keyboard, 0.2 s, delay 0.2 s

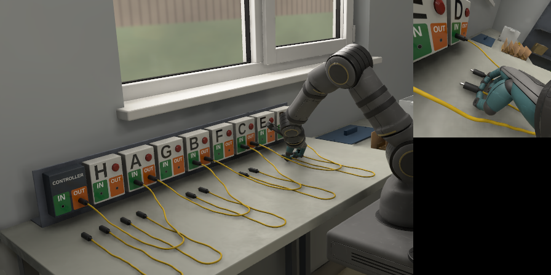R 256 487 1490, -28 89 36, 79 0 62, 0, tips 15 30 90, 17 44 91, 6 37 60. Base. Camera 487, -2 25 97, 100 6 0

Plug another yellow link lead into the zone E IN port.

> a18 r16 w20 middle 0 0 -1
